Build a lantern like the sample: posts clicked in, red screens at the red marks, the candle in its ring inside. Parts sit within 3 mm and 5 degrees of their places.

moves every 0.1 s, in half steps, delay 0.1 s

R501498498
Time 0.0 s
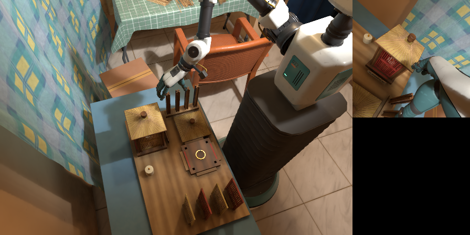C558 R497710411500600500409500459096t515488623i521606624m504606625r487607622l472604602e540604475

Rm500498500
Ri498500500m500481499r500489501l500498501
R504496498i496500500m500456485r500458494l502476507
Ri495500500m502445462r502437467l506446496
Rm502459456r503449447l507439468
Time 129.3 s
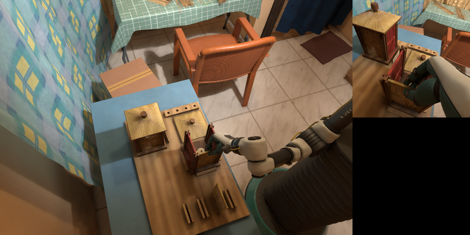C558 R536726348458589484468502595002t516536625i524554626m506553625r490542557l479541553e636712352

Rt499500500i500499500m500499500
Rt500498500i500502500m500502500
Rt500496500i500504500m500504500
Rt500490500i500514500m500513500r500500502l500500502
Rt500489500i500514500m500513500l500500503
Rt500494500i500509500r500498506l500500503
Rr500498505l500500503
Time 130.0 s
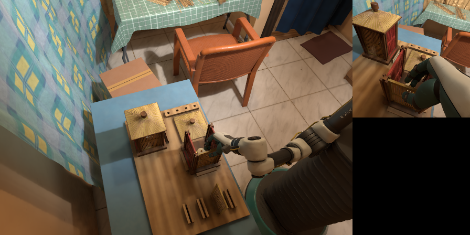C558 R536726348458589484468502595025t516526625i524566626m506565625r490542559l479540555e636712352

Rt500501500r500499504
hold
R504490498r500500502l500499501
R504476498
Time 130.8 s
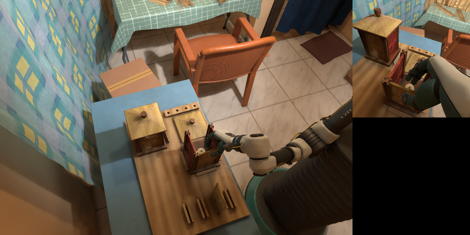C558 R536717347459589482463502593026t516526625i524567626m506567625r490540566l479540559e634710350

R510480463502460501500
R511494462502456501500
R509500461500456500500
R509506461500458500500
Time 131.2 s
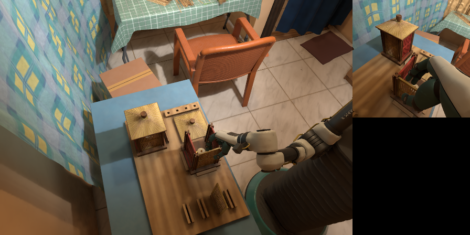C558 R537714340465589472440501580026t516526625i524567626m506567625r490540566l478539560e638712350

R510508459500458500500
R510510459502456501500
R509510461502458501500
R509510461500458500500
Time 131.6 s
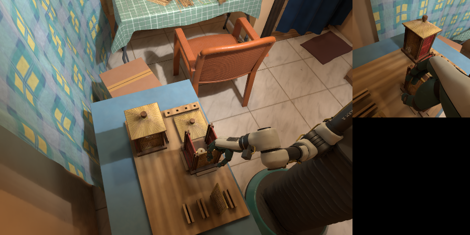C558 R539716332473589464421501562026t516526625i524567626m506567625r490540566l478539560e640713350

R509508461499458502500
R509508461499458502500
R509510461500458500500
R507510459502456501500
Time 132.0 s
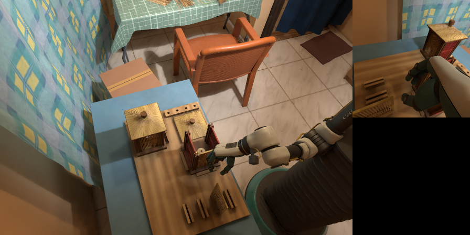C558 R541719324484589458407500537026t516526625i524567626m506567625r490540566l478539560e641714352

R507510459502456501500
R507510459500458500500
R507510459500458500500
R509510458500458500500
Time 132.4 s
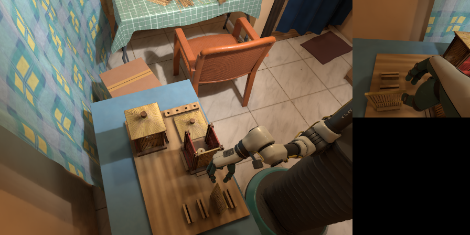C558 R543722315499590456400500504026t516526625i524567626m506567625r490540566l478539560e638713354

R509508461502458501500
R508508462502462501500
R506506468500468500500
R505502477500478500500
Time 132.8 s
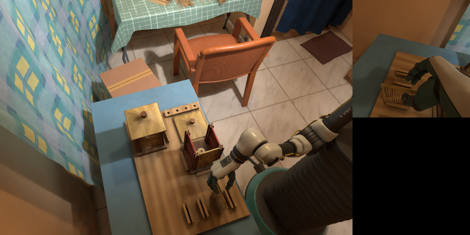C558 R545724308510590458403500476026t516526625i524567626m506567625r490540566l478539560e634711354

R505500489500488500500
hold
hold
hold
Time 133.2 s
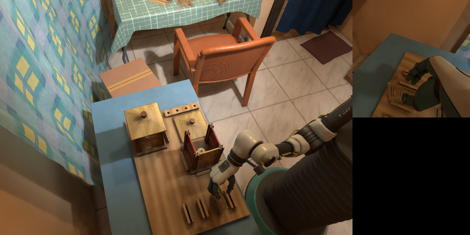C558 R545725306514590459405500468026t516526625i524567626m506567625r490540566l478539560e633711354

R502506497t499506500i500493500m500495500
R503518495
R503526495t500506500i500492499m500495500
R502522497t500506500i500492499m500495500
R503512499t500505500i500493500m500495500
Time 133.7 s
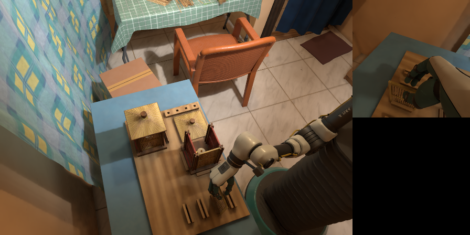C558 R545728305514590459405500469015t515531625i524561626m506563625r490540566l478539560e634711354

R503504499t500506500i500495500m500495500
R503498499t500506500i500494500m500495500
Rt500501500i499498500m500495500
Rt500500499i499498499m500494500
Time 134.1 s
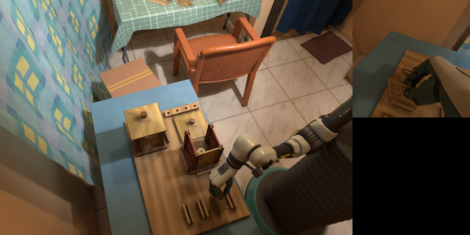C558 R545730305514590459405500469004t515537625i525555626m506557626r490540566l478539560e635712354

Rt500507498i499494498m500499499
Rt501514496m500498498r500500498l501500498
Ri500497499r500500497
Rl501500497
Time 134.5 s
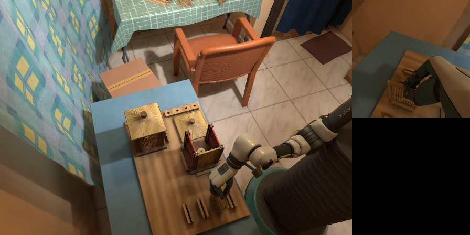C558 R545730305514590459405500469002t515535625i524551626m506553625r490540565l478539559e635712354

Rr500500497
Rr500500497l500500498
hold
Rr500500497l500500498
R503494499
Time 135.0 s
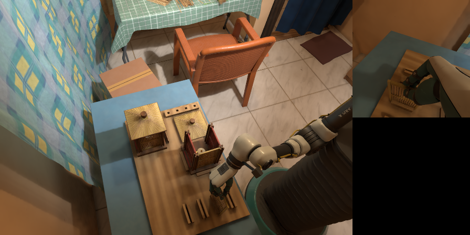C558 R545730305514590459405500469001t515536625i525552626m506553625r491540561l479540555e635712354

R503482499r499501498l500501498
R501466498
R501444498
R503428499r500501499l500501499
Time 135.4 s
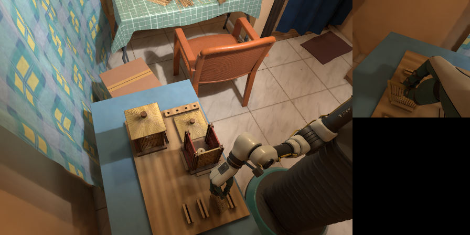C558 R545727305514590459405500469001t515536625i525552626m506554625r490541558l478541553e633711353

R503404502
R502388508500504500500
R498378518500512500500
R497380527500520500500m500495498r500501500
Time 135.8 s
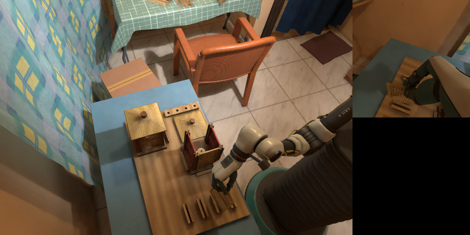C558 R545708306513590458404500471001t514537625i525551626m506555625r490542558l478541553e627706351

R494392542500528500500
R491404554500534500500
R490426563500540500500
R490450563500542500500
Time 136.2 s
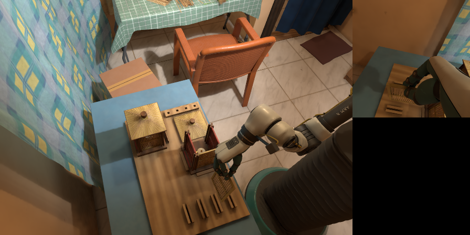C558 R543689314505590457401500488001t514537625i525551626m507555625r490542558l478541552e621701350

R490468563500542500500t503512497i499498499
R489478560500542500500
R489484560502542501500
R491486561502542501500
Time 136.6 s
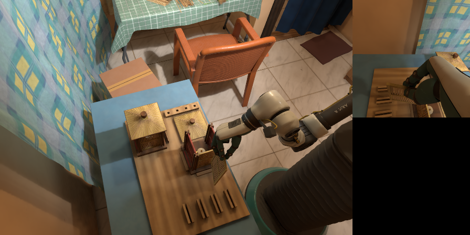C558 R539682328491590457402500520001t514537625i524551626m507555625r490542558l478541552e618700354

R491488561501542498500
R490488563500542500500
R488486562500542500500
R488486562502542501500
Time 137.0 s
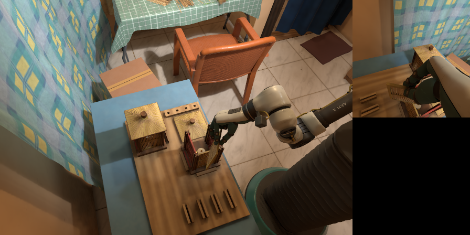C558 R536680341479590461412500548001t514537625i524551626m507555625r490542558l478541552e616699357

R489486560502542501500
R489488560500542500500
R489488560500542500500
R489488560500542500500t504512496m499495497
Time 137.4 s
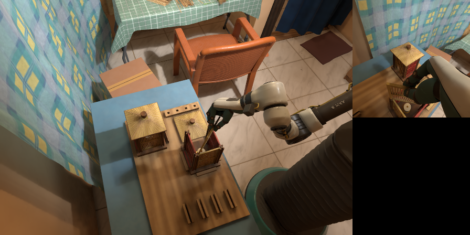C558 R533678352470590468427500569001t514537625i524551626m507555625r490542558l478541552e614698360

R489490560500542500500
R488492559500542500500
R490498556503540499500
R492504549503536499500
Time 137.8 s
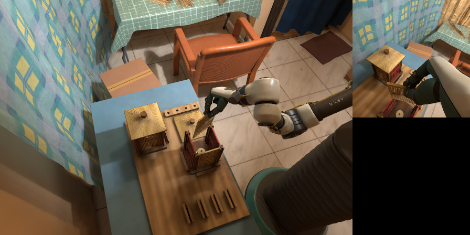C558 R529677367461590479453501588001t515537625i524551626m506554625r490542558l478541552e610694365

R494510534500526500500
R499514521500514500500
R502510508500506500500
hold
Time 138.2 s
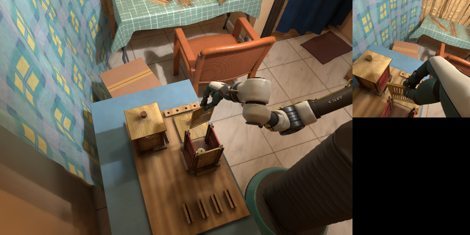C558 R527680373459590486468500595001t515537625i524551626m506554625r490542558l478541552e609695367

hold
hold
hold
hold
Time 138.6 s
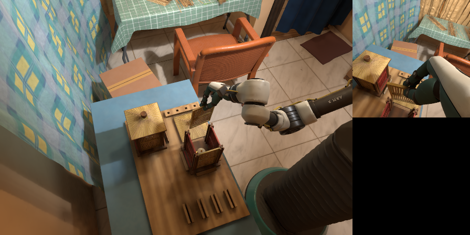C558 R527680374459590486468500595001t515537625i524551626m506554625r490542558l478541552e609695367

R502496497
hold
hold
hold
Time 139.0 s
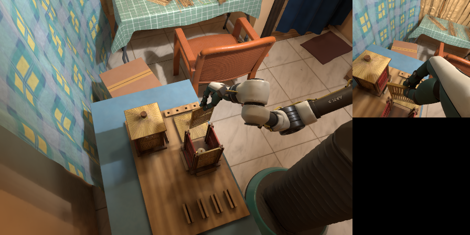C558 R527680373459590486468500595001t515537625i524551626m506554625r490542558l478541552e609694367

Rt502508498i500499500m500497499l501499501
hold
hold
Ri499497499
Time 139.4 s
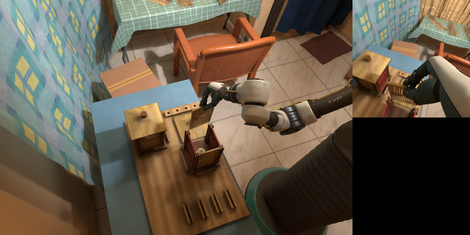C558 R527680373459590486468500595002t515537625i525553626m507555625r490542558l479541553e609694367

Rt502507498
hold
hold
hold
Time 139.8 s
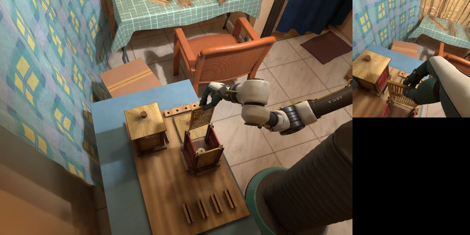C558 R527680373459590486468500595002t516537625i525553627m507554625r490543558l479541553e609694367

hold
R505500496502504501500
R506502494502508501500
R506506494500510500500
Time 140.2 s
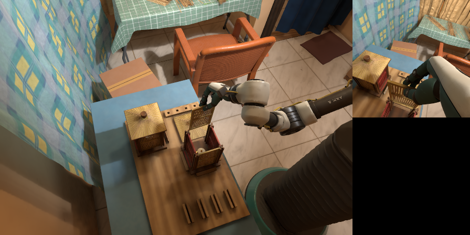C558 R527681373458590488471499596002t516537625i525553627m507554625r490543558l479541553e610695366

R503506495499508502500
R504504498
R504500498500502500500
hold
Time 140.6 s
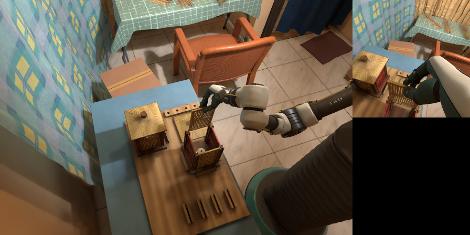C558 R527682373457590489474500597002t516537625i525553627m507554625r490543558l479541553e610695365

hold
hold
R503500499
R502504497
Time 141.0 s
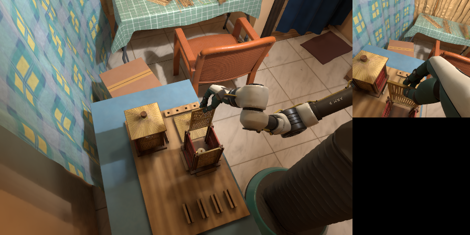C558 R527682373458590489474500597002t516537625i525553627m507554625r490543558l479541553e610695365

R504506498
R504506498
R503502499
hold
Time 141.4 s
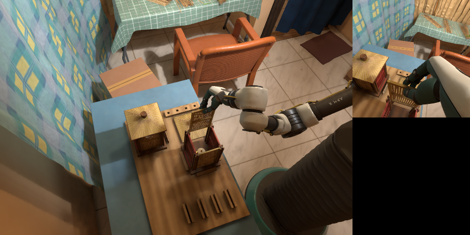C558 R527684372458590489474500597002t516537625i525553627m507554625r490543558l479541553e611696365

hold
hold
R503506502497500501500
R503516507496500499500
R502532508496500499500
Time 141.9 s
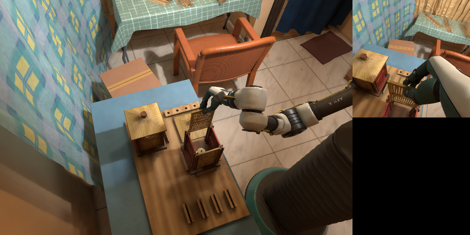C558 R527686373458590488474501597002t516537625i525553627m507554625r490543558l479541553e611696365

R501542506496500499500
R502560501
R503574499
R504588498
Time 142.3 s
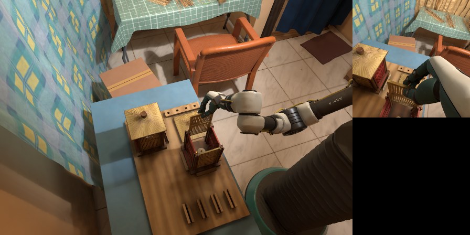C558 R527698374458590486475503597002t516537625i525553627m507554625r490543558l479541553e617702370

R503594499
R503592499
R503586499
R504566498
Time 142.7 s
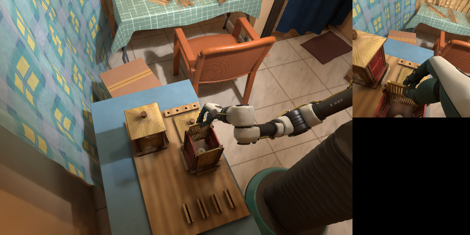C558 R527717374458590486475503597002t516537625i525553627m507554625r490543558l479541553e624708372

R504546498
R503530499
R503520499
hold
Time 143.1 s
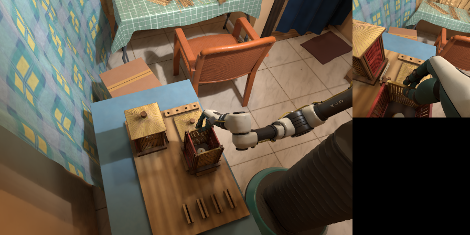C558 R527725374458590486475504597002t516537625i525553627m507554625r490543558l479541553e627710373

R503500499
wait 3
Rt501505499i499497499m500498499
Rt500502500i500499500m500499500
Rt500499500i500501500m500501500
Rt500497500i500504500m500503500
Rt500495500i500505500m500505500
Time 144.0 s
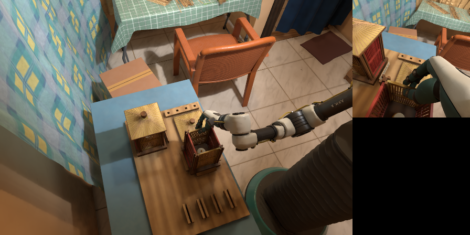C558 R527726374458590486475503597004t516536626i525554627m507555625r490543558l479541553e627710373

Rt500485499i500518499m500516500r500498503l500499502
Rt500481499i500522499m500521500r500498504l500498503
Rt500485499i499518499m500516500r500500504
Rt500493499i499508499r500500504l501499503
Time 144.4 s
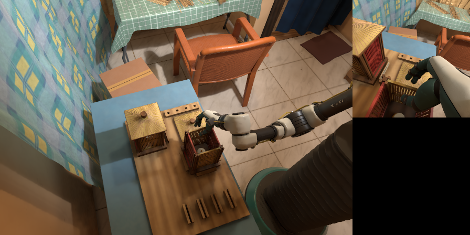C558 R527726374458590486475503597043t515518625i525576626m507576625r490541561l478539556e627710373

hold
hold
Rr500500502l500500501
R502494497
R502482497l500501501
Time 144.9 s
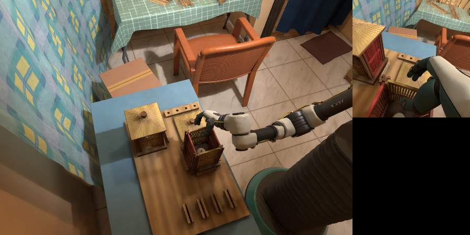C558 R527726374458590486475503597046t515516624i524577625m507577625r490541565l479538558e627710373

R502468501r500499501
R501454513500496500500
R499452528502490501500
R494466549502482501500
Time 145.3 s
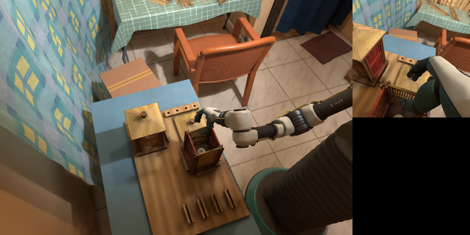C558 R526719376459590485472503596046t515516624i524577625m507577625r490540566l479539559e625709375

R492492564502478501500
R491510576501476503500
R489524579502474504500
R490546574502474504500
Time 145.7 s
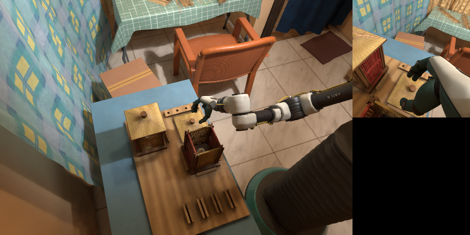C558 R524720390460589479456502590046t516516624i524577625m507577625r490540566l479539559e627707395

R491568568503476502500
R495586552502484501500
R496588531502490501500
R498572513
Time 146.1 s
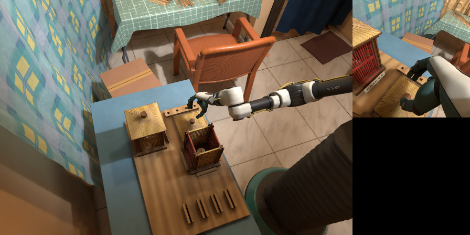C558 R522736401463589475445500584046t516516624i524577625m507577625r490540566l479539559e633706406

R501544503
R503520499
hold
hold
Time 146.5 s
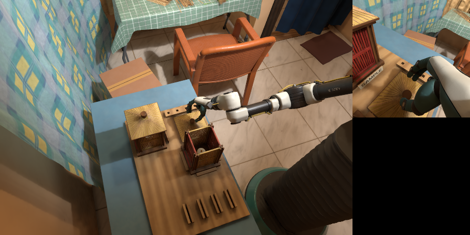C558 R522743402462589475445500583046t516516624i524577625m507577625r490540566l479539559e634708405

hold
R501508498t499505500i500496500m500495500
R501522498
R501542498i500496500m500495500
R501552498t500503500i500496500m500495500
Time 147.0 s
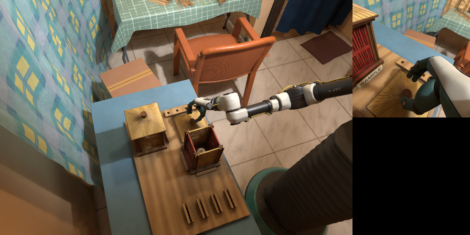C558 R522746402462589475445500584038t515520624i524574625m507573625r490540566l479539559e634708403

R501550498t500503500i500496500m500495500
R501532498t500503500i500496500m500495500
R501514498t500503500i500496500m500495500
Rt500504500i500496500m500495500
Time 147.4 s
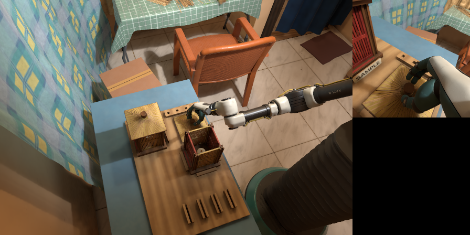C558 R522755402463589475445500583030t515523624i524569625m507567625r490540566l479539559e635710400

R501496498i500496500m500495500
Rt500504500i500496500m500499500
Rt500504500i500496500
Rt500499500i500496500
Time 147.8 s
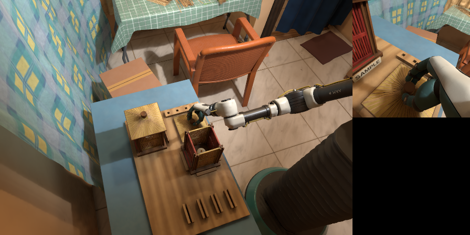C558 R522756402462589475445500584022t515527624i524564625m507564626r490540566l479539559e635710400

Ri500496500
Rt500503499i499500500m499497499
Rt501511498i499497499m499494498r500501498l500500499
R503494499t501514497i499495498m499493497r500500497l500500497
R503482499
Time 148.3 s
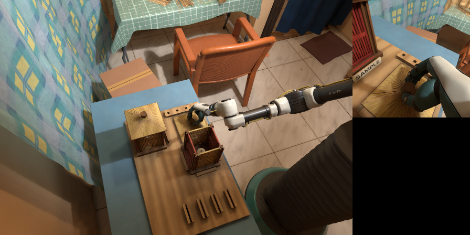C558 R522756402462589475445500584020t515528624i524562625m506564625r490540565l479539559e635710400

R501466498i499494498m500493497r500500497l501501497
R501440498t501513496r500500497l501501498
R503418499r500500497l501501498
R503396499t501515496i499493498m500492497r500500497l500500498
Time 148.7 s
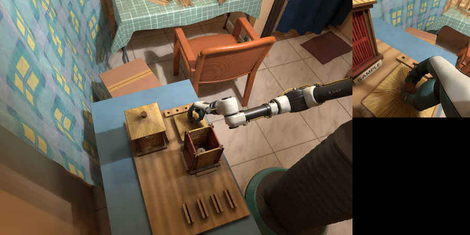C558 R522748402462589475445500584019t515529624i524562625m506563625r490540561l479540555e634708404

R502384497t501517496m500491497l500500498
R503376495r500501497l500500498
R503374492l500501498
R504374486
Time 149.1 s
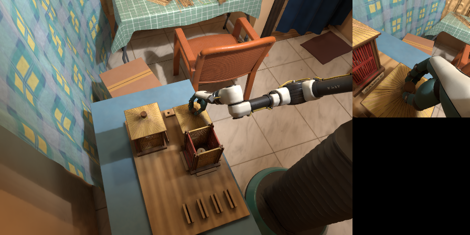C558 R522726402462589476445500584018t515529624i524562625m506564626r491541558l479540553e630702410

R505376477r499501499
R509382465
R511388450
R515404429r500501499l500501499
